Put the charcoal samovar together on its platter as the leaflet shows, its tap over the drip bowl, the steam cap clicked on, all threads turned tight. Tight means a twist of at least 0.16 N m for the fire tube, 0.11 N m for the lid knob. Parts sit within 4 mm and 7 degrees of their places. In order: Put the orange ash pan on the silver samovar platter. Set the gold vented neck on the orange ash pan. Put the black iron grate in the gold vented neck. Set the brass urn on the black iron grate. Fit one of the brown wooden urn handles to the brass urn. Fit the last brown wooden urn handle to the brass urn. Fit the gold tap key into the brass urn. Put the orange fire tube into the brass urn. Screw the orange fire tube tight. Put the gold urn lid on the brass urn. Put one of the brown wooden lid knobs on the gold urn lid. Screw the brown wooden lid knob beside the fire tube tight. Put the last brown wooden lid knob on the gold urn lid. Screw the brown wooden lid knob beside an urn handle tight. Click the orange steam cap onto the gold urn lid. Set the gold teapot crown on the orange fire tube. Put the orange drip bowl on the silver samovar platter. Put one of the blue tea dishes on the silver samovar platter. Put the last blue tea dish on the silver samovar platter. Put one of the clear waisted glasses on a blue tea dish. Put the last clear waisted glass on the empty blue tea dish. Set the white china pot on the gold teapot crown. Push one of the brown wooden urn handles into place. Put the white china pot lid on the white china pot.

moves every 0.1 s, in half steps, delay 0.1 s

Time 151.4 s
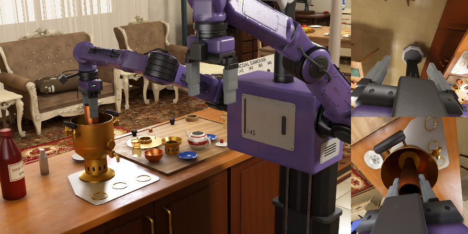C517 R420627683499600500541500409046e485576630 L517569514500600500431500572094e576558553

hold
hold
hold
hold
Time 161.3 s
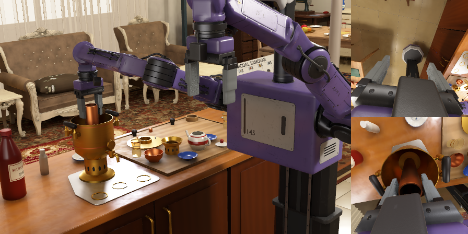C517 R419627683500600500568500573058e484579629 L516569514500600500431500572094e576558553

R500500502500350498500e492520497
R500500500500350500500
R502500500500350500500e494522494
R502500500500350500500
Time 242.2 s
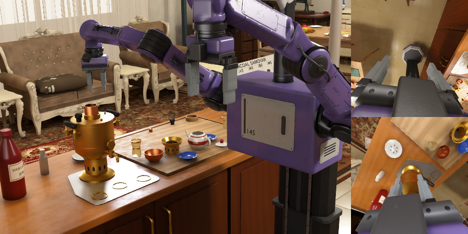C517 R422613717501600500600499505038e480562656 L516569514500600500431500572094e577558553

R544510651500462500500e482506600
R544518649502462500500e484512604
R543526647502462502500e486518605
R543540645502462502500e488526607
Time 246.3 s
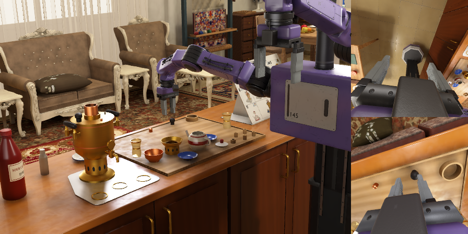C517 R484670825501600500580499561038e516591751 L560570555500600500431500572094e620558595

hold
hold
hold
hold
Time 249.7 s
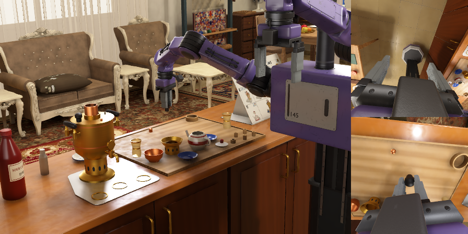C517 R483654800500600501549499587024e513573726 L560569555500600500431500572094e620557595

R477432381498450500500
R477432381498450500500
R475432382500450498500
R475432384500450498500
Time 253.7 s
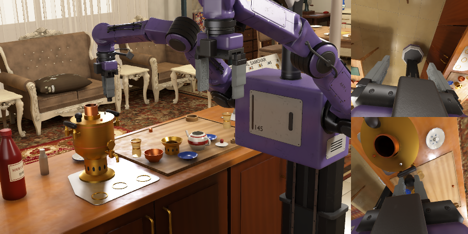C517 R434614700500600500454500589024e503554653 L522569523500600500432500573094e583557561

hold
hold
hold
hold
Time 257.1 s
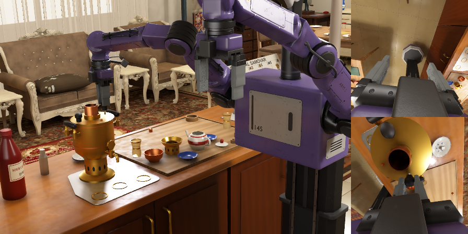C517 R430620692500600500446500584024e502556650 L522569523500600500432500573094e583557561

R500514500
R500514502
R500514502
R500512500
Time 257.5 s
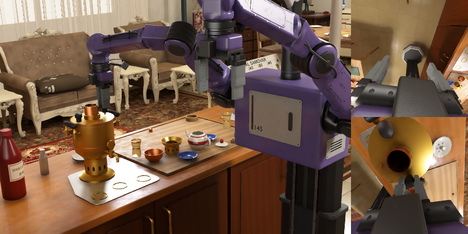C517 R430622693500600500446500584024e501557649 L522569523500600500432500573094e583557561

R500512500
R500510500
R500512500
R500500500
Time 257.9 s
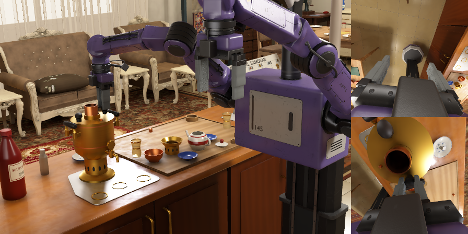C517 R430623693500600500446500584024e501557649 L522569522500600500432500573094e583557561

hold
hold
hold
hold
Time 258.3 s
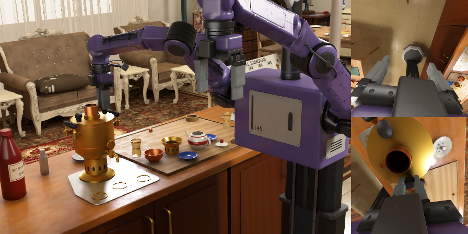C517 R430623693500600500446500584024e501557650 L522569523500600500432500573094e583557561

hold
R502502500500544500500
R502502498500586500500e497510488
R502502498500624500500
R502504498500638500500e493518483
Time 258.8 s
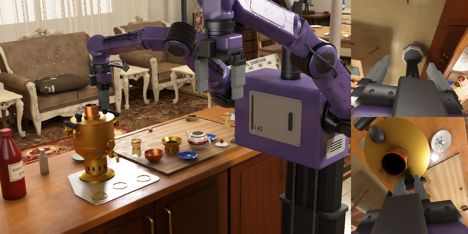C517 R430623693500600500467500595024e501557649 L522569523500600500432500573094e583557561

R500504498500644500500
R500504498500646500500e493516485
R500504498500646500500
R500504498500646500500e493516486
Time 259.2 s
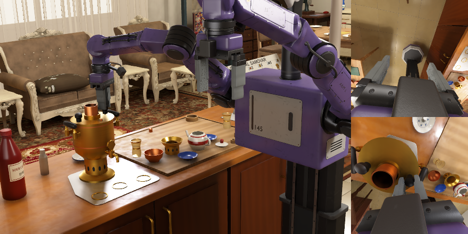C517 R430623693500600500541500591024e500559647 L522569523500600500432500573094e583557561

R500504498500646500500
R500504498500646500500e495516488
R500504498500646500500
R500504498500646500500e495514490
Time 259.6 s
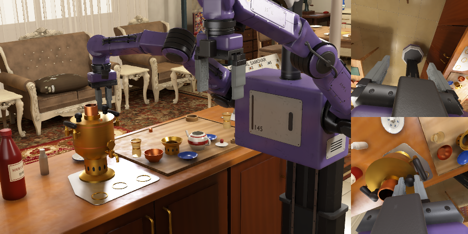C517 R430623693500600500593500536024e499561645 L522569523500600500432500573094e583557561

R500504498500646500500
R498504498500646500500e495512490
R498504498500646500500
R498504498500646500500e495510490
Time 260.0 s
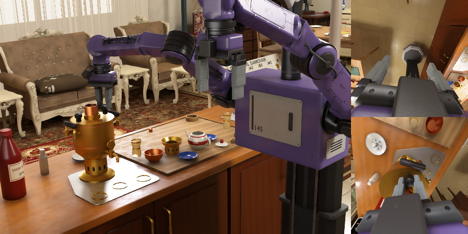C517 R431623693500600500592500461024e499563644 L522569523500600500432500573094e583558561

R498504498500646500500
R498504498500638500500e495510492
R498504498500602500500
R498504498500560500500
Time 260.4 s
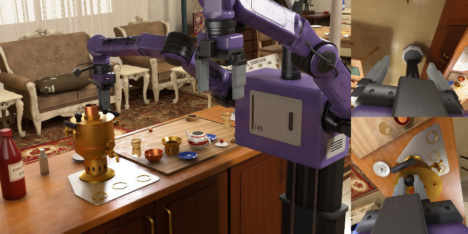C517 R431623692500600500540500408024e498564643 L522569523500600500432500573094e583557561

hold
hold
hold
hold
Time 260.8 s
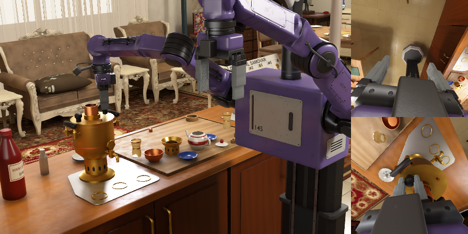C517 R431623692500600500523500403024e498564643 L522569523500600500432500573094e583557561

R498500500
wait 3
R500500500500500500510
R500500500500500500508
hold
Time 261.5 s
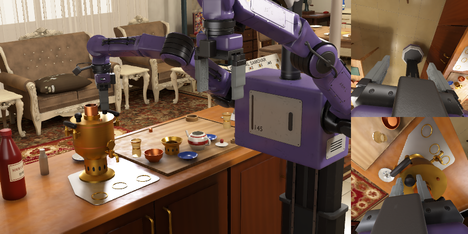C517 R430623692500600500523500403034e498564643 L522569523500600500432500573094e583557561

R500500500
R500500500500484500500
R500500498500444500500
R500500498500400500500e502496502
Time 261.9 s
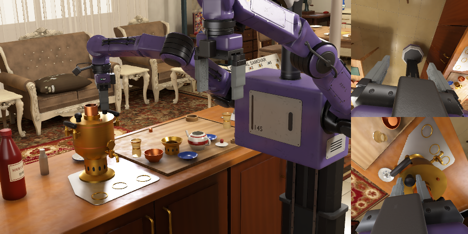C517 R430623692500600500526500403032e498564643 L522569523500600500432500573094e583557561

R500500498500368500500
R500500500500356500500e502496502
R500500500500352500500
R500498502500352500500e502494506
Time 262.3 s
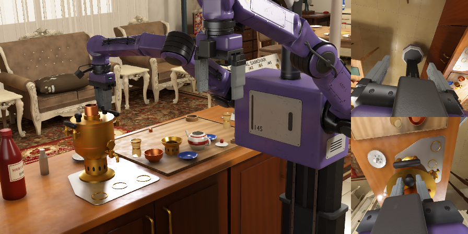C517 R430624692500600500580500440032e499563644 L522569523500600500432500573094e583557561

R500498500500350500500
R500500500500350500500e502492506
R500500500500350500500
R502500500500350500500e503492508
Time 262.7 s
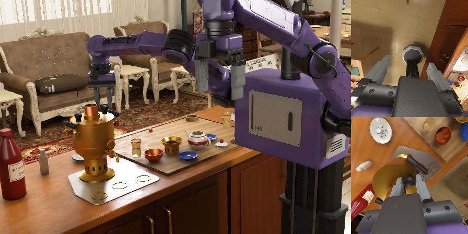C517 R430623692500600500599500515032e499562645 L522569523500600500432500573094e583557561

R502500500500352500500
R502500500500352500500e503492508
R500500500500352500500
R500500500500350500500e503488512
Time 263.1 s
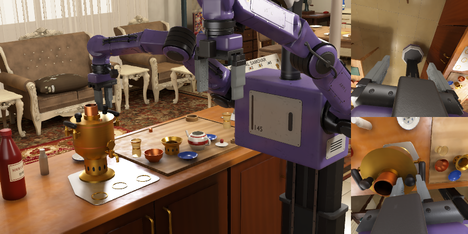C517 R430623692500600500559500581032e500560646 L522569523500600500432500573094e583557561

R500500502500350500500
R500500500500350500500e505488514
R500498500500350500500
R500500500502350500500e507486512
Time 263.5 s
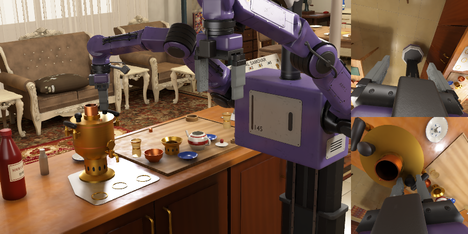C517 R430624692500600500483500598032e501558648 L522569523500600500432500573094e583557561

R500498500500350500500
R500500500502350500500e507484515
R502500500500352500500
R500500500500352500500e509484517
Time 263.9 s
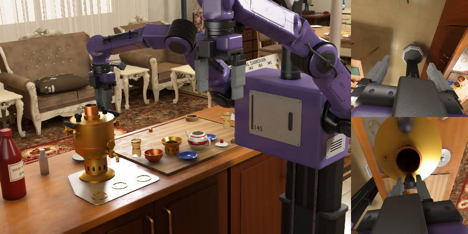C517 R430623692500600500417500556032e502555651 L522569522500600500432500573094e583557561

R502500500500352500500
R500500500500350500500e510484521
R500498500500350500500
R500500500500350500500e510482527
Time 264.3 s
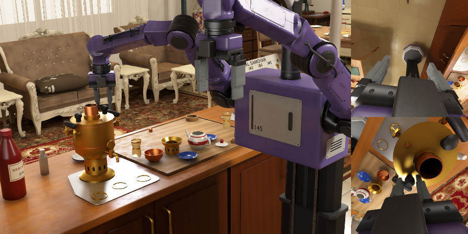C517 R430624692500600500402500480032e503552654 L522569522500600500432500573094e583557561

R500498500500350500500
R500500500500368500500
R500498500500408500500e508486521
hold
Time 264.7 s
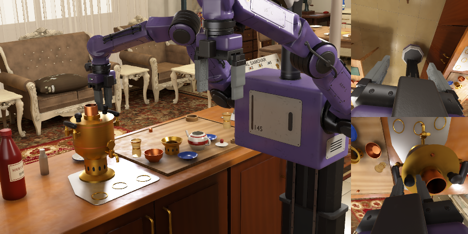C517 R430624692500600500443500418032e505549659 L522569523500600500432500573094e583557561

hold
R500500498500496500468
hold
hold
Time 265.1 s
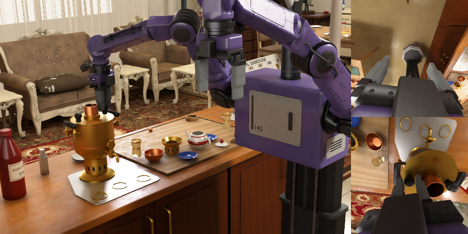C517 R430623692500600500455500411024e505549661 L522569522500600500432500573094e583557561

hold
R502500500500516500500
R502502500500558500500
R502502500500600500500e492516473
R500504500500632500500
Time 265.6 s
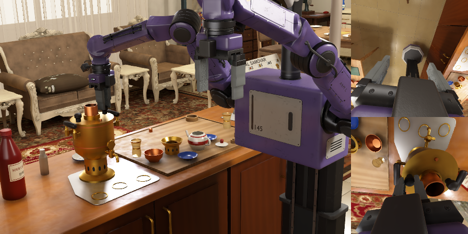C517 R430623692500600500448500414024e505549660 L522569523500600500432500573094e583557561

R500504500500644500500e487524463
R500504500500650500500
R500504500500650500500e489524467
R500504500500650500500
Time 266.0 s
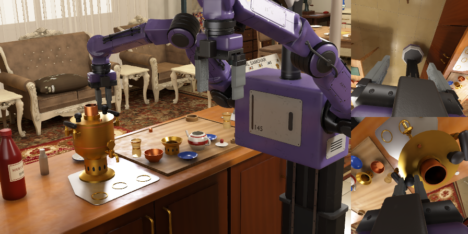C517 R430623692500600500405500469024e504552655 L522569522500600500432500573094e583557561

R500504500500650500500e490524471
R500504500500652500500
R500504500500652500500e490522475
R500504502500652500500
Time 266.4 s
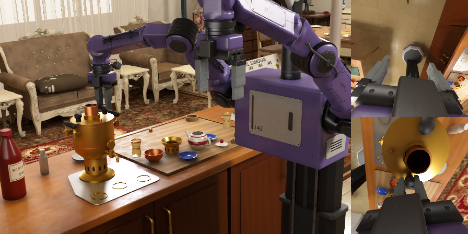C517 R430623692500600500412500547024e502555651 L522569522500600500432500573094e583557561

R500504502500652500500e490520481
R500504502500650500500
R500504502500650500500e493520483
R500504500500650500500
